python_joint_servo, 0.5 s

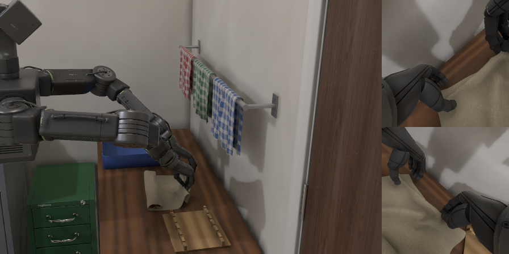R joints 91 20 -121 90 43 -47 98, 586 -30 53, 2 12 -99, 100 5 3, 0, tips 14 44 99, 18 51 106, 3 45 104, -10 40 100, -23 43 92. L joints 87 29 -119 81 51 -32 73, 625 104 38, 1 -12 -99, -98 19 -3, 43, tips 12 -12 104, 18 -67 105, 3 -67 105, -11 -67 102, -23 -68 92. Torso joints 702. Base. Camera 205 -1436 781, 26 91 -33, 96 -27 2
right.servo_j([1.590, 0.356, -2.110, 1.577, 0.759, -0.819, 1.717])
right.gripper.move(0.000)
right.move_thumb(0.014, 0.044, 0.099)
right.move_index(0.018, 0.051, 0.106)
right.move_middle(0.003, 0.045, 0.104)
right.move_ring(-0.010, 0.040, 0.100)
right.move_little(-0.023, 0.043, 0.092)
left.servo_j([1.523, 0.507, -2.071, 1.419, 0.895, -0.560, 1.279])
left.gripper.move(0.043)
left.move_thumb(0.012, -0.012, 0.104)
left.move_index(0.018, -0.067, 0.105)
left.move_middle(0.003, -0.067, 0.105)
left.move_ring(-0.011, -0.067, 0.102)
left.move_little(-0.023, -0.068, 0.092)
torso.move(0.702)
base.move(0.000, 0.000, 0.000)

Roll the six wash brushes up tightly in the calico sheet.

right.move_thumb(0.018, 0.067, 0.084)
right.move_index(0.016, 0.026, 0.094)
right.move_middle(0.004, 0.038, 0.100)
right.move_little(-0.023, 0.044, 0.092)
left.servo_j([1.474, 0.510, -2.056, 1.408, 0.834, -0.546, 1.313])
left.gripper.move(0.042)
left.move_ring(-0.010, -0.067, 0.102)
